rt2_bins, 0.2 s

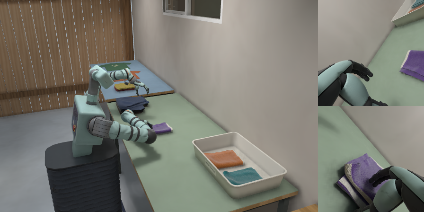R 458 73 23, 23 0 -97, 97 0 23, 61, tips 13 3 104, 18 76 105, 3 76 105. L 506 260 241, 13 -5 -99, -93 35 -14, 61, tips 13 -3 104, 17 -76 105, 3 -76 105. Base. Camera -70 -1581 939, 33 86 -38, 93 -37 -3

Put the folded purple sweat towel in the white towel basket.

0 128 128 127 128 128 128 62 128 128 128 128 128 128 128 128 128 128 129 128 128 127 129 64 128 128 128 128 128 128 128 128 128 128 128 128
